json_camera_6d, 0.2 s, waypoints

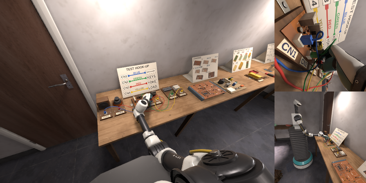R 127 85 855, 66 29 69, -22 -81 55, 0, tips 9 40 124, 15 60 127, 7 45 63, -10 42 56, -22 42 51. Base. Head -20 42. Camera 694, 1 -73 -68
{"arm": {"position": [0.127, 0.085, 0.855], "rotation": [-0.718, 0.514, 0.469, -0.216, -0.806, 0.551], "gripper": 0.000, "thumb": [0.009, 0.040, 0.124], "index": [0.015, 0.060, 0.127], "middle": [0.007, 0.045, 0.063], "ring": [-0.010, 0.042, 0.056], "little": [-0.022, 0.042, 0.051]}, "base": [0.000, 0.000, 0.000], "head": [-0.348, 0.734]}

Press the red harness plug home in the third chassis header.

{"arm": {"position": [0.131, 0.094, 0.863], "rotation": [-0.725, 0.509, 0.465, -0.206, -0.804, 0.558], "gripper": 0.000, "thumb": [0.016, 0.055, 0.119], "index": [0.018, 0.040, 0.120], "middle": [0.007, 0.045, 0.063], "ring": [-0.010, 0.042, 0.057], "little": [-0.021, 0.041, 0.052]}, "base": [0.000, 0.000, 0.000], "head": [-0.347, 0.733]}
